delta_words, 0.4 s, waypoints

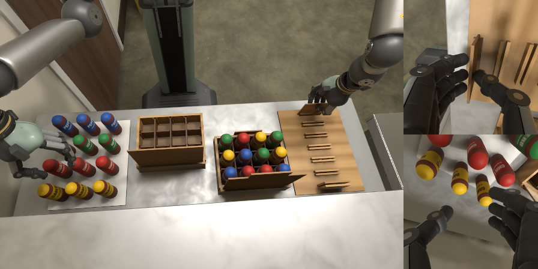R -354 556 154, 19 96 -21, 75 -1 66, 48, tips 0 -33 145, 23 32 146, 0 32 146, -23 32 146. L 410 688 409, -1 99 17, 6 17 -98, 6, tips 0 13 145, 23 -12 147, 0 -11 147, -23 -11 147. Base. Camera 769, 1 92 39, 100 -1 0

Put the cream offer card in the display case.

R right 0 open 1t500500500i500500501m500500501r500500501 L right 0 close 6t500487496i500508497m500509498r500508498 B500500500
